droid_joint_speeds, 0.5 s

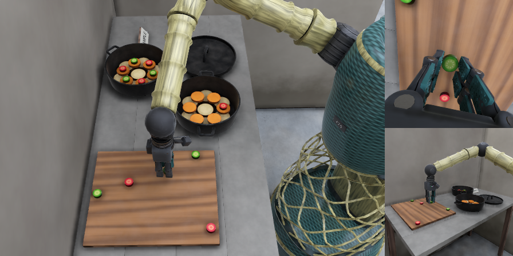R joints 120 32 52 99 -67 -67 83, 768 -129 888, 0 0 -100, 49 87 0, 29. Torso joints 539. Base. Camera 992 575 1993, -26 -57 -78, -91 42 0

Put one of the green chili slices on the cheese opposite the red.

[0.23, 0.42, -0.08, 0.38, -0.10, -0.12, -0.08, 0.75, 0.002, 0.000, 0.000, 0.000]
